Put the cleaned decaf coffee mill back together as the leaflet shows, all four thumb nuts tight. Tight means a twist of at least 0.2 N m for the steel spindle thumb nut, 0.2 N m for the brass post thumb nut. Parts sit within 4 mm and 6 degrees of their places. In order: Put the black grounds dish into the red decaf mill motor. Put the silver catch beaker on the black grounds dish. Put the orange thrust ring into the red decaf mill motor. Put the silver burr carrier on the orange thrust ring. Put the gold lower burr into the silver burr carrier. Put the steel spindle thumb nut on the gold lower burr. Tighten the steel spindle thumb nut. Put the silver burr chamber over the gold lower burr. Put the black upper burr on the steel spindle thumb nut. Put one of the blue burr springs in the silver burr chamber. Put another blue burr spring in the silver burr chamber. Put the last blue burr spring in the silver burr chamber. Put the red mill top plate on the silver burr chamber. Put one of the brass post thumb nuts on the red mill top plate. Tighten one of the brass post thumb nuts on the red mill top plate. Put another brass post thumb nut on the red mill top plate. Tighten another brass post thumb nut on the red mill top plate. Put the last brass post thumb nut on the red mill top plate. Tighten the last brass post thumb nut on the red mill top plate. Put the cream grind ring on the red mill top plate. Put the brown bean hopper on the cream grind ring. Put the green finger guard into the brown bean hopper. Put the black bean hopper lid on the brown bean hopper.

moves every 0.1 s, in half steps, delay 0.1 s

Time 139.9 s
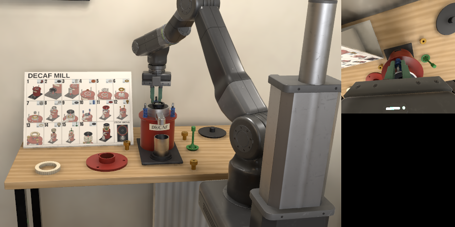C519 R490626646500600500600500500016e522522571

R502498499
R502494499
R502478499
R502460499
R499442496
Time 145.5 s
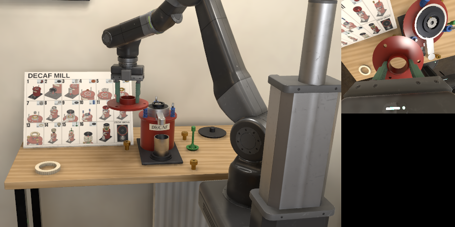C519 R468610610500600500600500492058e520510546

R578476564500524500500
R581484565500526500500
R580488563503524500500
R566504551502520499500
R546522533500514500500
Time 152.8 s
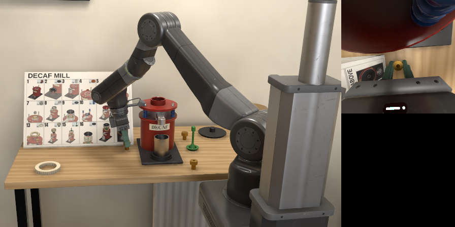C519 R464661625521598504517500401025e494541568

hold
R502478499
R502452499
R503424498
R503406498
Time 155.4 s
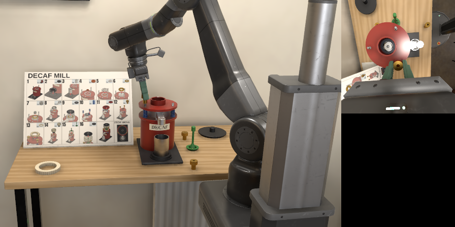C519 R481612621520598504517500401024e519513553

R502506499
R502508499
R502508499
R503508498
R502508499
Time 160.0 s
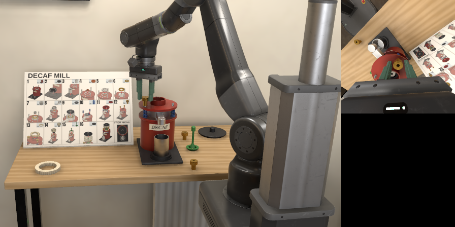C519 R481614621500600500405500531034e524510553

R502498499500396500500
R502498499500396500500
R502498499501424502500
R502498499500464500500
hold
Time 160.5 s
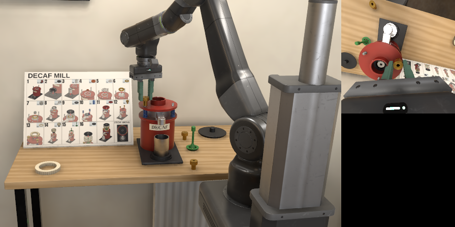C519 R481614621500600500412500452027e524510553

hold
R503498498501546502490
R503498498501592502500
R503498498500610500500
R503498498500610500500
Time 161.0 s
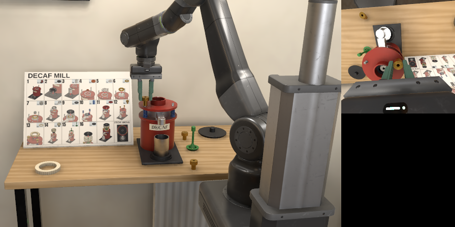C519 R481614622500600500400500492026e525510553

R503498498500610500500
R502498499500610500500
R502498499500610500500
R502498499500610500500
R502498499500610500500
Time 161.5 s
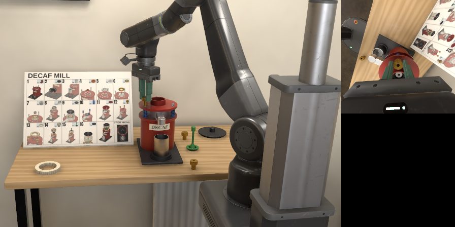C519 R481614621500600500434500575026e524510553

R502498499500610500500
R502498499500610500500
R502498499500610500500
R502498499500612500500
R502498499500612500500
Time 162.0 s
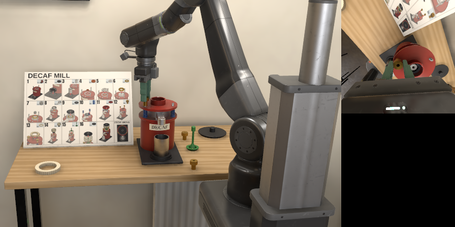C519 R481614621500600500540500592026e524510553

R502498499500610500500
R502498499500610500500
R502498499500610500500
R502498499501610502500
R502498499501610502500
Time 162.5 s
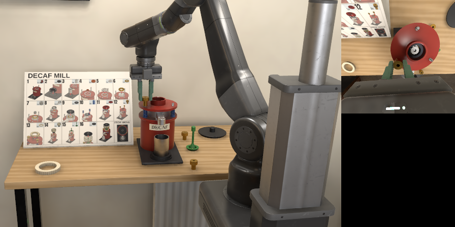C519 R481614621500600500599500512026e524510553

R502498499500610500500
R502498499500610500500
R502498499501612502500
R502498499500612500500
R502498499500610500500
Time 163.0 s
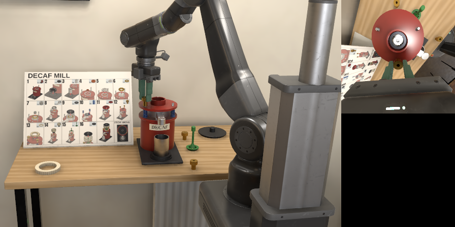C519 R481614621500600500561500421026e524510553

R502498499501610502500
R502498499500610500500
R503498498500610500500
R503498498502602499510
R503498498500562500509
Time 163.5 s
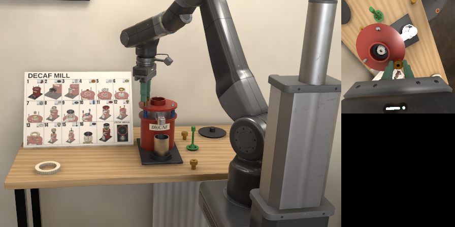C519 R481614621500600500464500407026e524510553

R503498498501512502500
R503498498501456502500
R502498499500414500500
R502498499500398500500
R502498499500396500500
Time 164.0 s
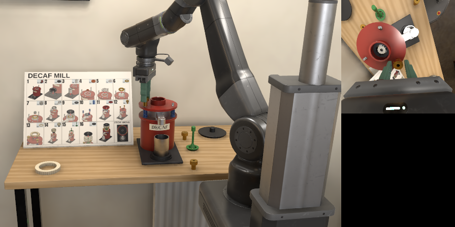C519 R481614622500600500488500401035e524510553

R503498498500396500500
R503498498500394500500
R503498498500394500500
R502498499500396500500
R502498499500396500500
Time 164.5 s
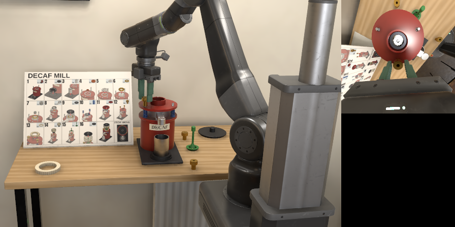C519 R481614621500600500576500435035e524510553

R500498497500396500500
R502498496501396502500
R503498498501394502500
R504498499500394500500
R502498499500396500500
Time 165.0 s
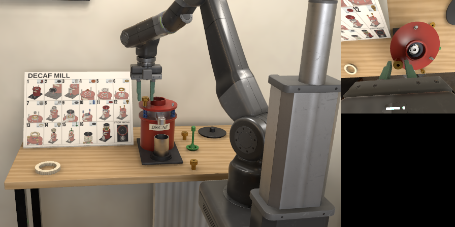C519 R481614621500600500598500518035e525510553

R502498499500396500500
R503498498500394500500
R503498498500394500500
R502498499500396500500
R502498499502396499500
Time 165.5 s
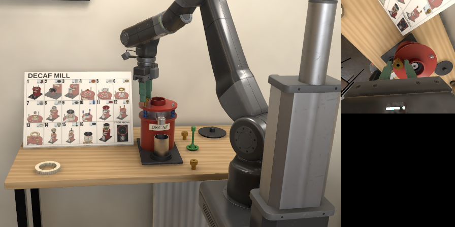C519 R481614621500600499530501595035e524510553

R502498499500396500500
R502498496500396500500
R503500498501396502500
R503498498501394502500
R502498499500394500485
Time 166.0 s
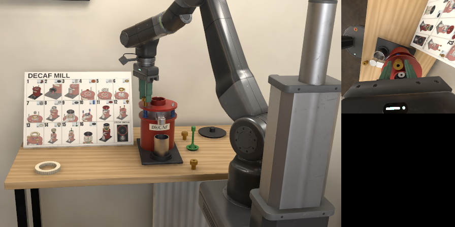C519 R481614621500600500438500578035e524510553

R502498499500396500500
R502498499500402500500
R503498498500434500500
R502498499500472500500
R502498499500492500500
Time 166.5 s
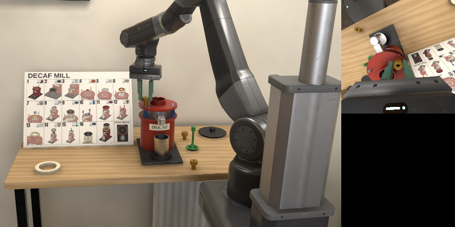C519 R481614621500600500401500513026e524510553

hold
R502498499501500502490
hold
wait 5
R502498499500544500500
R502498499500588500500
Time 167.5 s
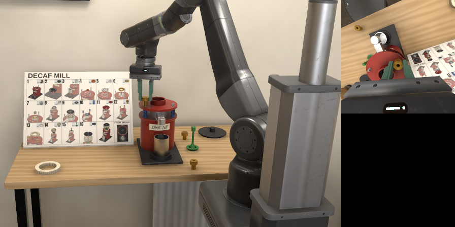C519 R481614621500600500401500513026e524510553

R502498499500606500500
R502498499500606500500
R502498499500606500500
R502498499500606500500
R502498499500606500500
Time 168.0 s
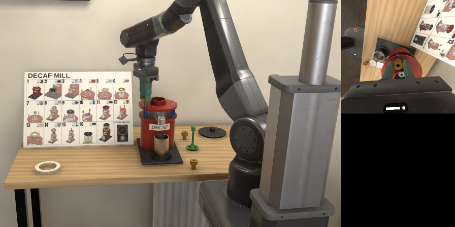C519 R481614621500600500447500585026e524510553

R502498499500606500500
R502498499500606500500
R502498499500606500500
R502498499500608500500
R502498499500608500500
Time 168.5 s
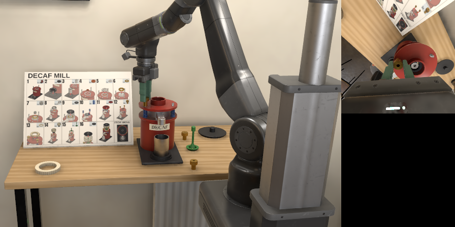C519 R481614621500600500542500591026e524510553

R502498499500606500500
R502498499500606500500
R502498499500606500500
R502498499500606500500
R502498499500606500500
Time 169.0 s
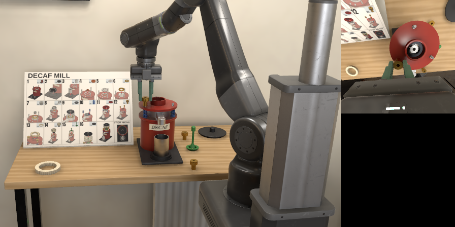C519 R481614621500600500600500503026e524510553

R502498499500606500500
R502498499500606500500
R502498499500606500500
R502498499500606500500
R502498499500606500500
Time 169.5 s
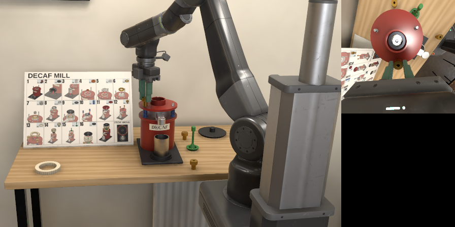C519 R481614621500600500557500418026e524510553

R502498499500606500500
R502498499500606500500
R502498499500606500500
R502498499500600500510
R502498499500560500509
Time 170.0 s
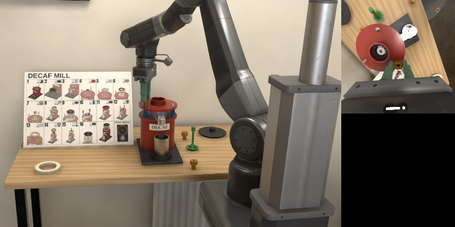C519 R481614621500600500463500407026e524510553

R502498499500510500500
R502498499500456500500
R502498499500416500500
R503498498500398500500
R503498498500394500500
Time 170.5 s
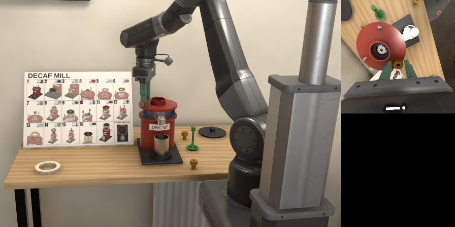C519 R481614622500600500487500401035e524510553

R503498498500394500500
R503498498500396500500
R503498498500396500500
R502498499500396500500
R502498499500394500500
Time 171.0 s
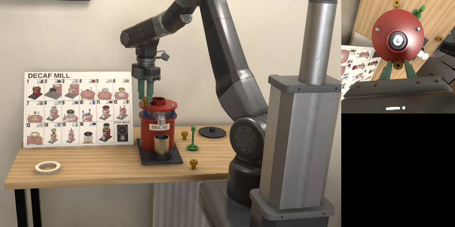C519 R481614622500600500576500435035e524510553

R502498499500394500500
R503498498500396500500
R503498498500396500500
R503498498500396500500
R502498499500396500500
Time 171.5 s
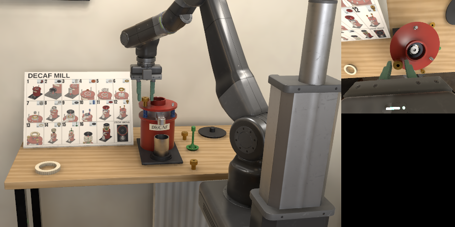C519 R481614622500600500596500527035e524510553

R500498497500394500500
R502498496500394500500
R503498498500396500500
R502498499500396500500
R502498499500394500500
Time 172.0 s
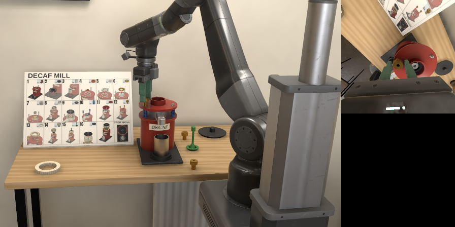C519 R481614621500600500540500592035e524510553

R503498498500394500500
R503498498500396500500
R502498499500396500500
R502498499501396502500
R503500498501396502485
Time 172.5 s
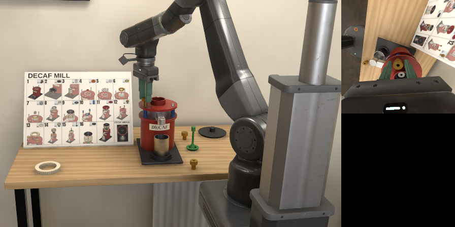C519 R481614621501600499446501584035e524510553

R503498498500394500500
R502498499500402500500
R502498499500436500500
R503498498500472500500
R502498499501490502500
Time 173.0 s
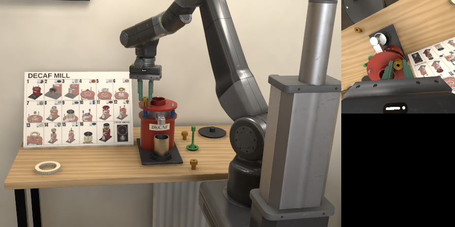C519 R481614622500600500401501514025e524510553

R502498499501498502492
hold
hold
R502498499500500500500
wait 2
R503498498500544500500
R503498498500588500500
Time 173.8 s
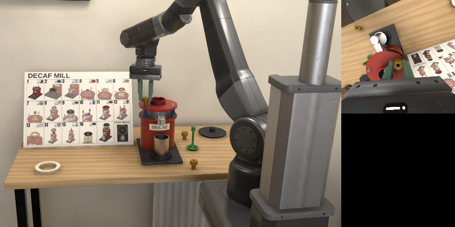C519 R481614622500600500400500510024e524510553

R503498498500606500500
R502498499500606500500
R502498499500606500500
R502498499500606500500
R502498499500606500500
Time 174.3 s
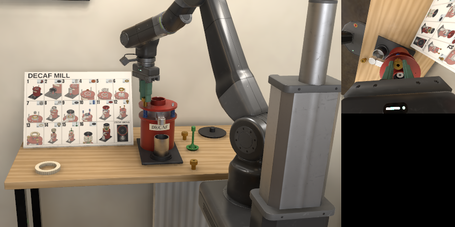C519 R481614621500600500447500585024e524510553

R502498499500606500500
R502498499500606500500
R502498499500606500500
R502498499500606500500
R502498499500606500500
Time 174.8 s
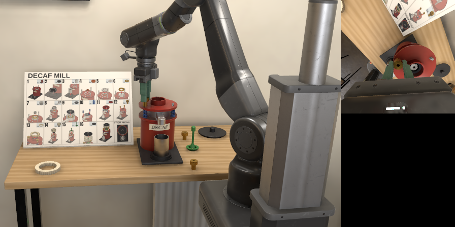C519 R481614621500600500533500594024e524510553

R502498499500606500500
R502498499500606500500
R502498499500606500500
R502498499500606500500
R502498499500606500500
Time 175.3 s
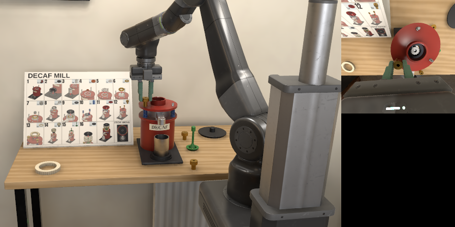C519 R481614621500600500597500523024e524510553

R502498499500606500500
R502498499500606500500
R502498499500606500500
R502498499500606500500
R502498499500606500500
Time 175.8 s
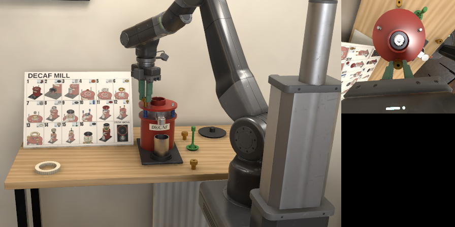C519 R481614621500600500565500424024e524510553

R502498499500606500500
R502498499500608500500
R503498498500608500500
R503498498500598500510
R503498498500558500500
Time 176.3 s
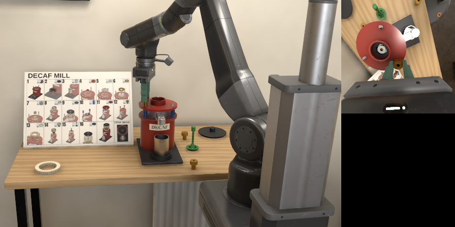C519 R481614621500600500481500402024e524510553

R503498498500510500500
R503498498500456500500
R503498498500416500500
R502498499500398500500
R502498499500394500500
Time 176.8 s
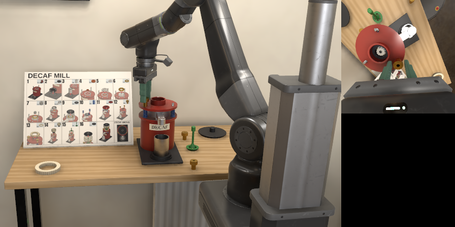C519 R481614621500600500478500402034e524510553

R502498499500394500500
R503498498500396500500
R503498498500396500500
R503498498500396500500
R502498499500396500500
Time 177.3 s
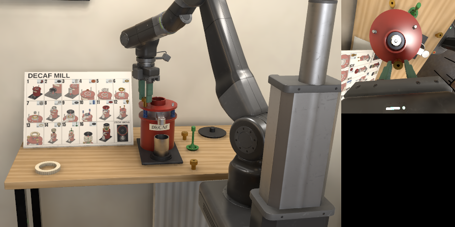C519 R481614622500600500562500421034e524510553

R502498499500394500500
R502498499500394500500
R503498498500396500500
R503498498500396500500
R503498498500396500500
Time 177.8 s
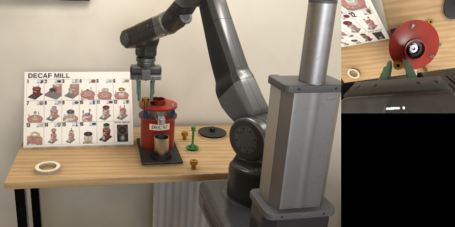C519 R481614622500600500598500518034e524510553

R500498497500394500500
R500498497500394500500
R502498499500396500500
R503498498500396500500
R503498498500396500500
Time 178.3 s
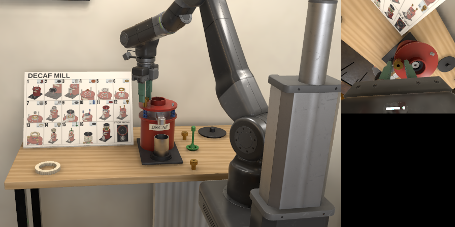C519 R481614621500600500548500588034e524510553

R503498498500394500500
R502498499500394500500
R502498499500396500500
R502498499500396500500
R503498498500396500485
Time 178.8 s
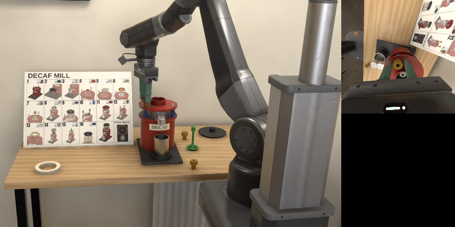C519 R481614621500600500446501584034e524511553

R503498498501396502500
R503498498501402502500
R502498499500434500500
R502498499500470500500
hold
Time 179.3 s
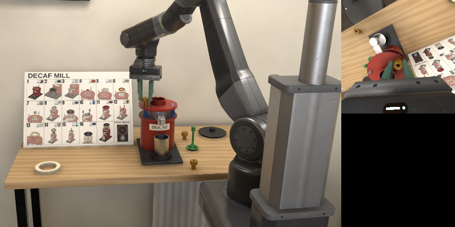C519 R481614621500600500401500513026e524510553

hold
R502498499500544500490
R502498499500588500500
R502498499500606500500
R502498499500606500500
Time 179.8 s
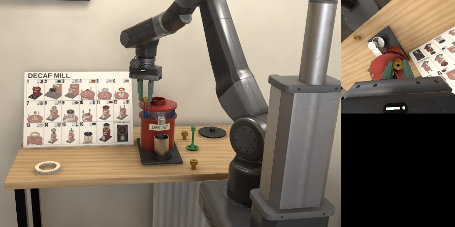C519 R481614621500600500409500540026e524510553

R502498499500606500500
R502498499500606500500
R502498499500606500500
R502498499500606500500
R502498499500606500500
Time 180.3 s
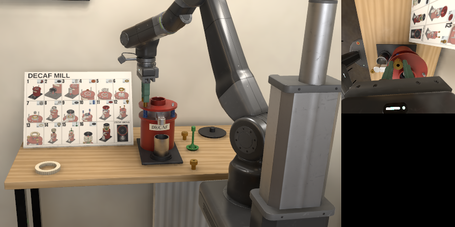C519 R481614621500600500484500599026e524510553

R502498499500606500500
R502498499500606500500
R502498499500606500500
R502498499500606500500
R502498499500606500500
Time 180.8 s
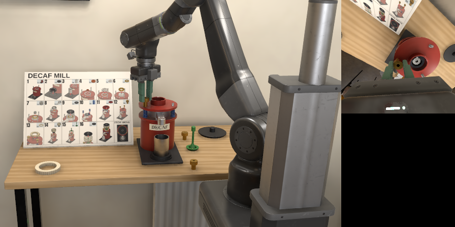C519 R481614621500600500574500567026e524510553

R502498499500606500500
R502498499500606500500
R502498499500608500500
R502498499500608500500
R502498499500606500500
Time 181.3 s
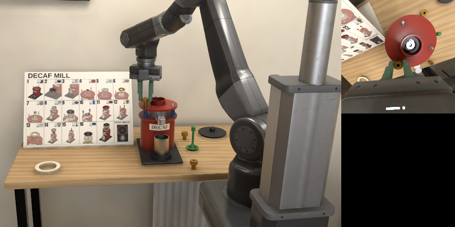C519 R481614621500600500597500474026e524510553

R502498499500606500500
R502500499500606500500
R502500499500606500500
R502500499500608500500
R502500499502604499490
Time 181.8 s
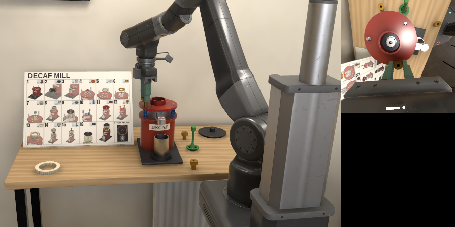C519 R481614621500600500541500409025e524511553

R502498499502580499490
R502498499500552500490
R502498499501540502490
R503498498501536502500
R503498498500534500500
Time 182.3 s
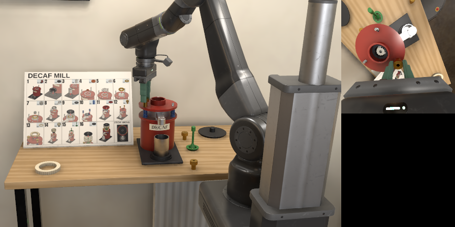C519 R481614621500600500466500406025e524510553

R503498498500534500500
R502498499500524500500
hold
hold
hold
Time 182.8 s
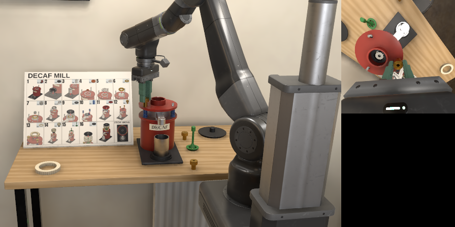C519 R481614621500600500448500415026e524510553

hold
R503498498500502500510
R503498498500502500509
hold
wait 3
R502488499
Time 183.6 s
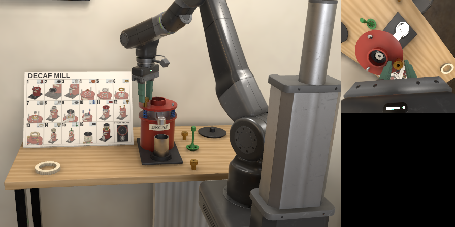C519 R481614621500600500447500415035e524510553

R502468499
R507456503501492502500
R517454510501478502500
R530468521500460500506
R541488530500442500500
